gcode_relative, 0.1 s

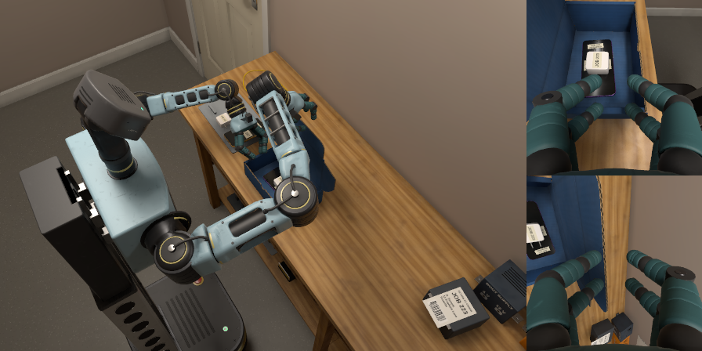R 561 4 298, 57 0 -82, 82 0 57, 26, tips 19 -21 131, 19 21 131, -19 21 131, -19 -21 131. L 458 109 102, 0 -77 -64, -100 0 0, 26, tips 19 21 131, 19 -21 131, -19 -21 131, -19 21 131. Base. Camera 26 -693 1252, 28 50 -82, 85 -53 -3

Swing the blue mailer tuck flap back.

T1 G91 G1 X0.2 Y-0.2 Z-6.5 A0.0 B0.0 C0.0 S17.1
T1 M100 (thumb) 0.0 2.6 0.0
T1 M100 (index) 0.0 -2.5 0.0
T1 M100 (middle) 0.0 -2.5 0.0
T1 M100 (ring) 0.0 2.5 0.0
T2 G91 G1 X0.1 Y-0.1 Z-2.4 A0.0 B0.0 C0.0 S26.5
